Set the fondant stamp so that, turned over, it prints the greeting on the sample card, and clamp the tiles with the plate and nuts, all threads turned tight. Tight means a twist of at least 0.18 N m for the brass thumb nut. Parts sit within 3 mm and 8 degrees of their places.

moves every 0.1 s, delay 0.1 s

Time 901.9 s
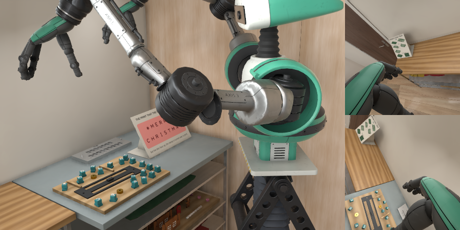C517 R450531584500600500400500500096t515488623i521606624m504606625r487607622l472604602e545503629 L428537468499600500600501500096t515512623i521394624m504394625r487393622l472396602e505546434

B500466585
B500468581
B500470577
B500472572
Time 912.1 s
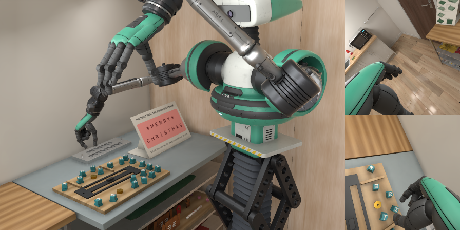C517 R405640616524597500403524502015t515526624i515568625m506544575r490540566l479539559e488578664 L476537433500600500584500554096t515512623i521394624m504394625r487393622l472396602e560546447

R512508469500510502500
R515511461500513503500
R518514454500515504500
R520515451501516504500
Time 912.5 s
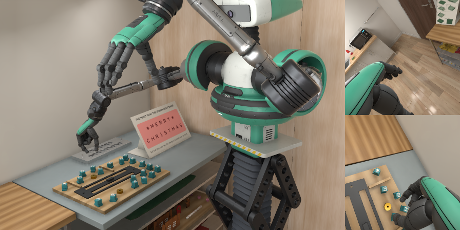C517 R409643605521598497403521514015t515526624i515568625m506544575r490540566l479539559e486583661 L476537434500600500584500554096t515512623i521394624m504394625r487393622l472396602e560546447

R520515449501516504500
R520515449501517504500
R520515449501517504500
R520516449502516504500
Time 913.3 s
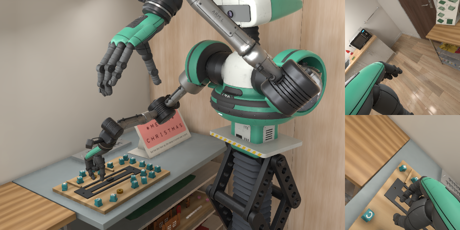C517 R422656566508600494418510556015t515526624i515568625m506544575r490540566l479539559e482611629 L476537433500600500584500554096t515512623i521394624m504394625r487393622l472396602e560546447

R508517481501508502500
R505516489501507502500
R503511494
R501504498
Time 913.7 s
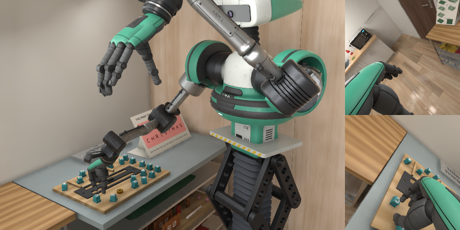C517 R425663557505600495425507566015t515526624i515568625m506544575r490540566l479539559e483616617 L476537433500600500584500554096t515512623i521394624m504394625r487393622l472396602e560546447

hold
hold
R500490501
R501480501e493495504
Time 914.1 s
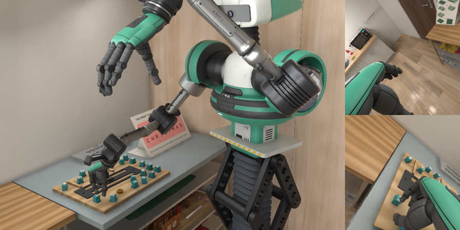C517 R425664556504600495426506567015t515526624i515568625m506544575r490540566l479539559e484616616 L476537433500600500584500554096t515512623i521394624m504394625r487393622l472396602e560546447

R504472503501497500500
R510472508501494501500
R519475515502492501500
R526481520502492502500
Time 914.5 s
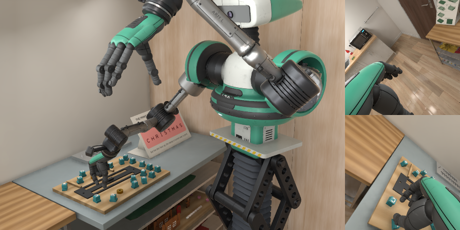C517 R427654557503600496423505564015t515526624i515568625m506544575r490540566l479539559e482614620 L476537433500600500584500554096t515512623i521394624m504394625r487393622l472396602e560546447

R527486520502492502500
R525490518501493501500
R520493515501494501500
R516495513501495501500
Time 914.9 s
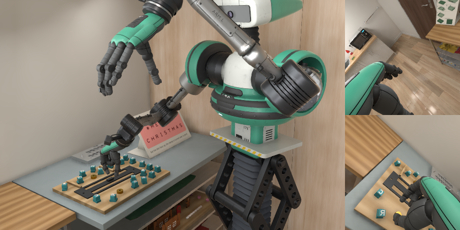C517 R437648565501600499417502555015t515526624i515568625m506544575r490540566l479539559e485612631 L476537434500600500584500554096t515512623i521394624m504394625r487393622l472396602e560546447

R509497508
R504499503
hold
hold
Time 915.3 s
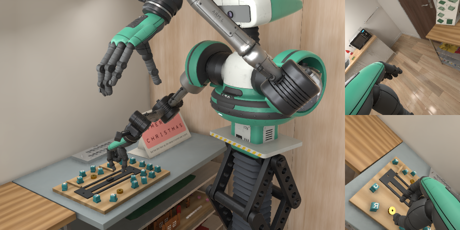C517 R442647568500600499414500552015t515526624i515568625m506544575r490540566l479539559e486611637 L476537434500600500584500554096t515512623i521394624m504394625r487393622l472396602e560546447

hold
R493503497500502499500
R485506495500504499500e495500490
R475511492499506499500
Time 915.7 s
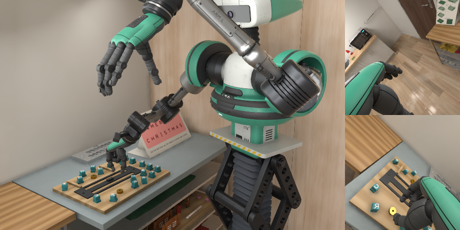C517 R440647567501600499415501553015t515526624i515568625m506544575r490540566l479539559e486611636 L476537434500600500584500554096t515512623i521394624m504394625r487393622l472396602e560546447

R470515490499507498500
R468519489499509498500
R469520489499509498500
R474520491498508499500
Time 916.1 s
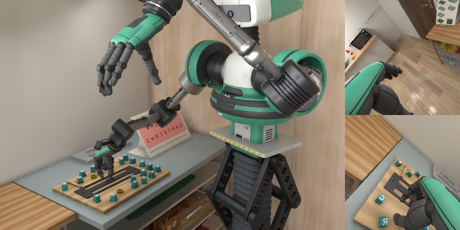C517 R428654564503600498421504562015t515526624i515568625m506544575r490540566l479539559e483613628 L476537433500600500584500554096t515512623i521394624m504394625r487393622l472396602e560546447

R480519494498506499500
R487518496499505500500
R493516498499504500500
R497510499
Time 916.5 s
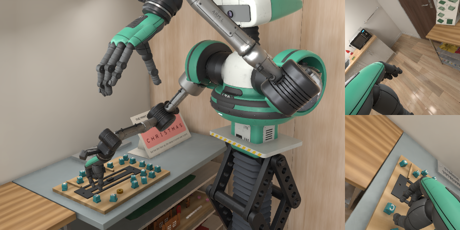C517 R421662562505600496427506568015t515526624i515568625m506544575r490540566l479539559e482614620 L476537433500600500584500554096t515512623i521394624m504394625r487393622l472396602e560546447

R499503500500501500500
R500500500
hold
hold
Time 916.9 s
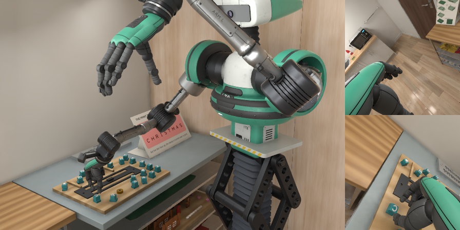C517 R420663562505600496428507569015t515526624i515568625m506544575r490540566l479539559e482615618 L476537433500600500584500554096t515512623i521394624m504394625r487393622l472396602e560546447

R499508499
R498517498
R498520499
R499517500
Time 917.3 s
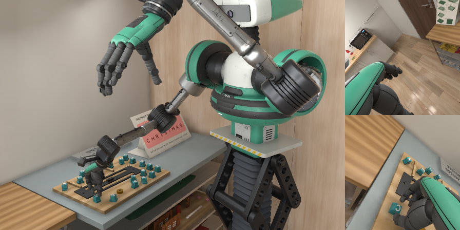C517 R420668561505600496428507569015t515526624i515568625m506544575r490540566l479539559e483615617 L476537433500600500584500554096t515512623i521394624m504394625r487393622l472396602e560546447

R500510500
hold
hold
Rt500503500i500498500
Rt500505500i500496500
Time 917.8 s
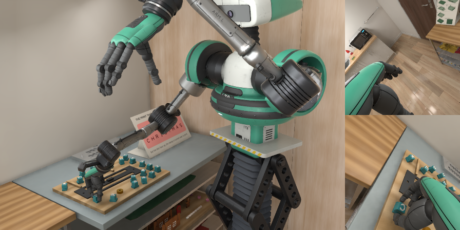C517 R420671561505600496428507569015t515526624i515568625m506544575r490540566l479539559e483616616 L476537433500600500584500554096t515512623i521394624m504394625r487393622l472396602e560546447

Rt500505500i500496500
Rt500505500i500495500
Rt500504500i500495500
Rt500504500i500495500
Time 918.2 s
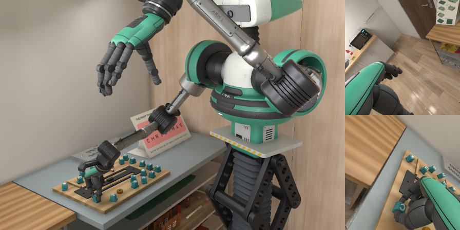C517 R420671561505600496428507569007t515532625i515563626m506544575r490540566l479539559e483616616 L476537433500600500584500554096t515512623i521394624m504394625r487393622l472396602e560546447

Rt500504499i500496499m500500499
Rt501510496i502490496m500500497r500501498l500500498
Rt502516494i503484494r500500497
Rt502517494m500500497r500500497l501500497
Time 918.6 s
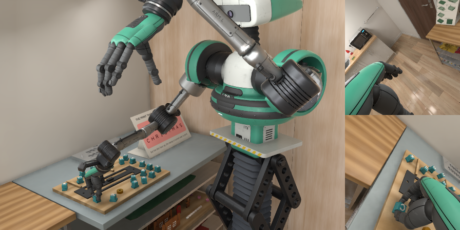C517 R420671561505600496428507569005t515533624i516561625m506544573r490540565l479539558e483616616 L476537433500600500584500554096t515512623i521394624m504394625r487393622l472396602e560546447

Rm500500497r500500497
Rm500500497r500500497l501501498
Rm500500497r500500497l500500498
Rm500500497r500500497l500500498
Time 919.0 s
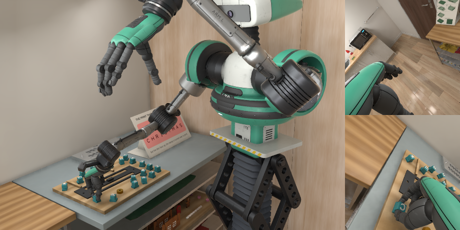C517 R420671561505600496428507569004t515533624i516561625m506544569r490540561l479540555e483616616 L476537433500600500584500554096t515512623i521394624m504394625r487393622l472396602e560546447

hold
Ri502484494m500500497r500501497l500501498
R500492500
R500480500m500500497l500501498e494495505
R499471507r499501499
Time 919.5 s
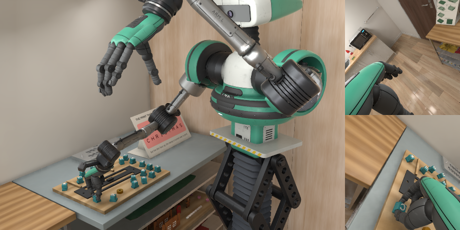C517 R420670561505600496428507569004t515533624i515561625m506544565r491541557l479541553e483616617 L476537433500600500584500554096t515512623i521394624m504394625r487393622l472396602e560546447

R498469519
R497475535500499500500
R496484548m500501499r500502499l500501499
R495492557500499500500
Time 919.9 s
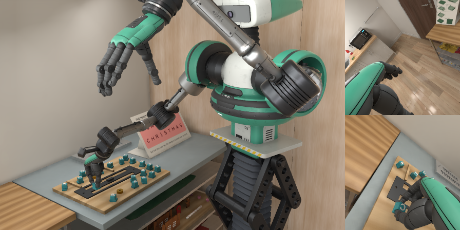C517 R419659568504600496428506569004t515533624i515561625m506544563r490542556l478541552e482613625 L476537433500600500584500554096t515512623i521394624m504394625r487393622l472396602e560546447

R494496559500499500500e509479551
R495499559e510474550
R495500559500499500500
R495499559
